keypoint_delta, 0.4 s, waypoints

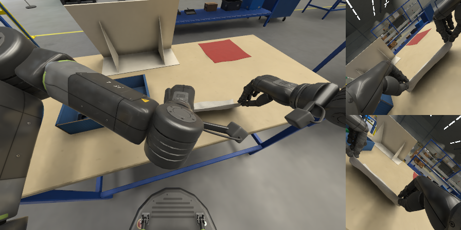R 242 297 269, -13 94 31, -37 -33 87, 0, tips 15 37 125, 22 49 125, 4 47 125, -12 47 121, -27 49 109. L 38 297 235, 5 94 35, -14 35 -93, 0, tips 15 -39 125, 23 -49 125, 4 -48 126, -12 -47 122, -28 -49 109. Base. Head 0 39. Camera 372, 0 82 57, 100 0 0

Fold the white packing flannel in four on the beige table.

R494435513505503490504505491t503529487i497483492m501493496r500501500l500500500 L500435512497503487496505488t503469486i496518491m501509495r500500500l500500500 B500500500
